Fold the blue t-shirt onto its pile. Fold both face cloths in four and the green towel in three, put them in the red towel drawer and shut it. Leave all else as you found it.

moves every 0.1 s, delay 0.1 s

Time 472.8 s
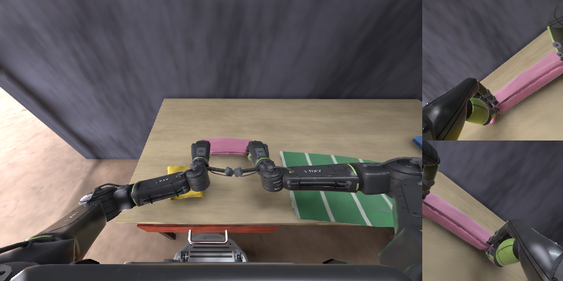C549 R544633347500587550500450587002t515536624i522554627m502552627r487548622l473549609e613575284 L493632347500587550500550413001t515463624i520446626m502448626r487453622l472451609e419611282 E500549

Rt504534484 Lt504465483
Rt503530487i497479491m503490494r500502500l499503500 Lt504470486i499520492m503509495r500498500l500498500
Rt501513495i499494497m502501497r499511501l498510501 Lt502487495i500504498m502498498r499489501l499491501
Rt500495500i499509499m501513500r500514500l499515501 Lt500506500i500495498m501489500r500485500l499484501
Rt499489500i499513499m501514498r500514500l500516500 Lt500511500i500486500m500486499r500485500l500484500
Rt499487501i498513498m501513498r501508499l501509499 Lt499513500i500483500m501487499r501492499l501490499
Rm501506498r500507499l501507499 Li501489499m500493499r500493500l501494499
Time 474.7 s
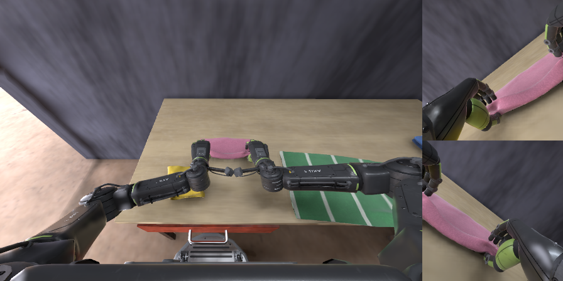C549 R544633347500587550500450587028t515525624i521568625m504568625r487568622l473570609e613575284 L493632347500587550500550413027t515474624i521432625m504432625r487432622l472430609e419611282 E500549

hold
R499498499
hold
R501498496 L499498497
R503497493 L497497494499500500500
R504495488499500499500 L496494489
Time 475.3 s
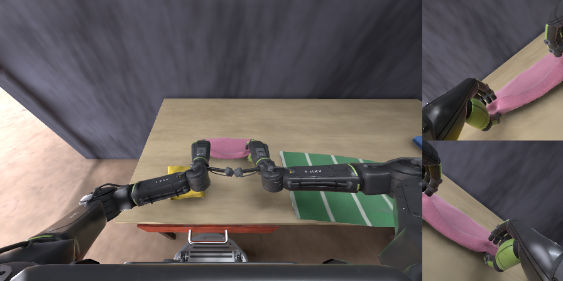C549 R545633346500587550500450587028t515525624i521568625m504568625r487568622l473570609e614574283 L492631346500587549500549413027t515474624i521432625m504432625r487432622l472430609e419611282 E500549

R503491485498500499500 L496490486498499500500
R504487485496499499500 L496486485496501501500
R507483486495497498500 L494483486494504501500
R508481490493494497500 L491481490493506502500
R509480495491491496500 L489481493491508504500e485483510
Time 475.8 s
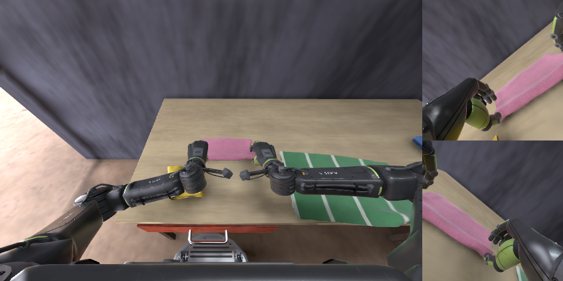C549 R548626339501591542494458590028t515525624i521568625m504568625r487568622l473570609e620568278 L490624339500591542495542409027t515474624i521432625m504432625r487432622l472430609e415609282 E500549

R510480500490490496500 L489481496490510504500
R510482503491490496500 L489483498491511504500
R509485506493488497500 L489485500493512503500
R508488508494487497500 L490488501495513502500
R507490509495487497500 L491490503496513502500
